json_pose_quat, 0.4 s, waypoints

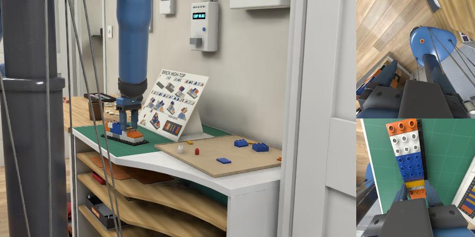R 503 25 62, 0 0 -100, 92 -40 0, 47. L 134 225 100, -9 -1 -100, 0 -100 1, 94. Base. Camera -1096 -796 451, 92 35 -19, 36 -93 1
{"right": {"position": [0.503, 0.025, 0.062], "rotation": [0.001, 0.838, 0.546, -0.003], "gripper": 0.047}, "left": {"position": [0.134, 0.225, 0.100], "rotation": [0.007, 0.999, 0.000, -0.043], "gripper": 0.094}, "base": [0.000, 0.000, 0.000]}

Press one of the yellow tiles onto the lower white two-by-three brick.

{"right": {"position": [0.502, 0.024, 0.052], "rotation": [0.002, 0.838, 0.546, -0.005], "gripper": 0.038}}
